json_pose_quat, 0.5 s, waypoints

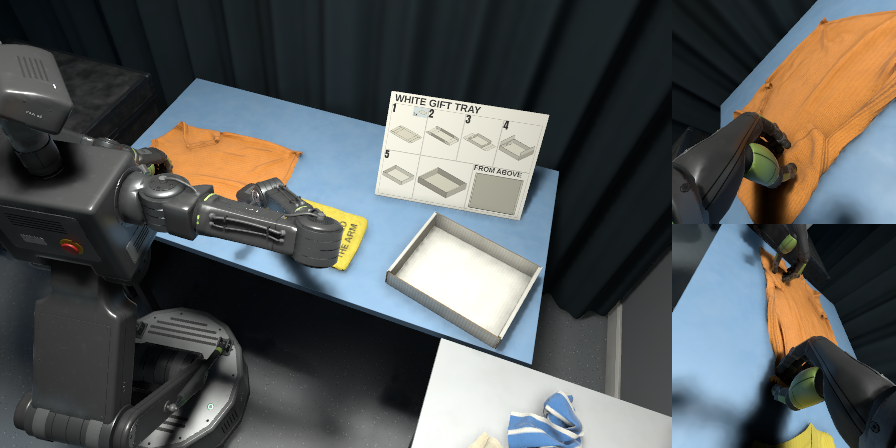R 291 -285 817, 12 -3 -99, 59 80 5, 18, tips 15 31 124, 21 64 126, 4 63 126, -12 64 122, -27 66 109. L 368 21 818, 5 -2 -100, -93 38 -6, 22, tips 15 -27 125, 21 -64 125, 5 -64 125, -13 -64 122, -27 -67 109. Base. Camera -549 -674 1892, 62 11 -78, 20 -98 1
{"right": {"position": [0.291, -0.285, 0.817], "rotation": [0.063, 0.314, 0.947, 0.005], "gripper": 0.018, "thumb": [0.015, 0.031, 0.124], "index": [0.021, 0.064, 0.126], "middle": [0.004, 0.063, 0.126], "ring": [-0.012, 0.064, 0.122], "little": [-0.027, 0.066, 0.109]}, "left": {"position": [0.368, 0.021, 0.818], "rotation": [0.018, -0.558, 0.829, -0.022], "gripper": 0.022, "thumb": [0.015, -0.027, 0.125], "index": [0.021, -0.064, 0.125], "middle": [0.005, -0.064, 0.125], "ring": [-0.013, -0.064, 0.122], "little": [-0.027, -0.067, 0.109]}, "base": [0.000, 0.000, 0.000]}

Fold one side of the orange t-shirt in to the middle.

{"right": {"position": [0.297, -0.280, 0.815], "rotation": [0.061, 0.314, 0.947, 0.004], "gripper": 0.000, "thumb": [0.015, 0.039, 0.125], "index": [0.021, 0.053, 0.126], "middle": [0.004, 0.052, 0.125], "ring": [-0.012, 0.054, 0.122], "little": [-0.027, 0.056, 0.109]}, "left": {"position": [0.375, 0.018, 0.816], "gripper": 0.004, "thumb": [0.015, -0.038, 0.125], "index": [0.021, -0.054, 0.126], "middle": [0.004, -0.055, 0.125], "ring": [-0.013, -0.053, 0.122], "little": [-0.027, -0.060, 0.109]}}
